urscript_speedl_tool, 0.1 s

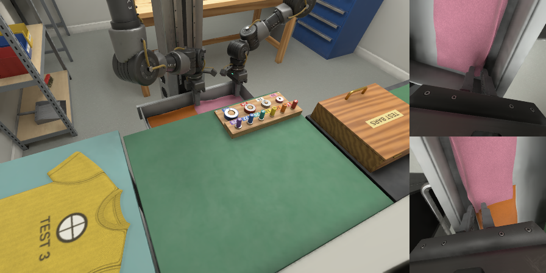R -21 661 769, 7 99 -14, 41 -16 -90, 17. L 171 674 858, 7 99 -15, -41 16 90, 17. Base. Camera 1406, 2 76 65, 100 -2 0

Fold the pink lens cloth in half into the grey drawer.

speedl(in_tool([0.003, -0.003, -0.050, 0.14, -0.11, -0.02]), a=5) # right
rq_move(216) # right
speedl(in_tool([0.004, -0.005, -0.049, -0.20, 0.04, 0.00]), a=5) # left
rq_move(216) # left
set_base([0.000, 0.000, 0.00])
